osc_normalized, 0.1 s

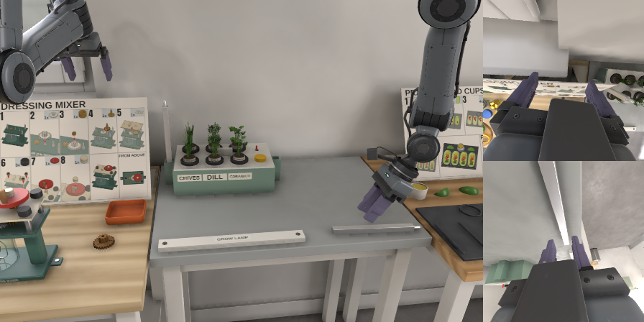R 73 -482 61, -3 50 -87, -100 -8 -1, 33. L 356 270 332, 34 0 -94, 0 -100 0, 94. Base. Camera -758 -154 617, 89 -1 -45, 0 -100 1

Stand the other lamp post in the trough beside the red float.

[0.000, 0.000, 0.000, 0.000, 0.000, 0.000, 0.30, 0.000, 0.000, 0.000, 0.000, 0.000, 0.000, -1.00, 0.000, 0.000, 0.000]
